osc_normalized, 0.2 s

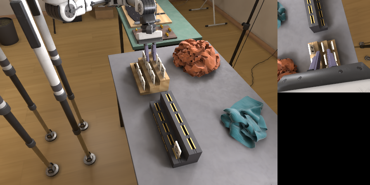R 577 -255 172, -5 -44 -90, -99 11 0, 22. Base. Camera 270 -933 710, 24 65 -72, 94 -34 0

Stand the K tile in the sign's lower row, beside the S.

[0.040, 0.288, 0.015, 0.000, 0.000, 0.000, 0.61, 0.000, 0.000, 0.000]
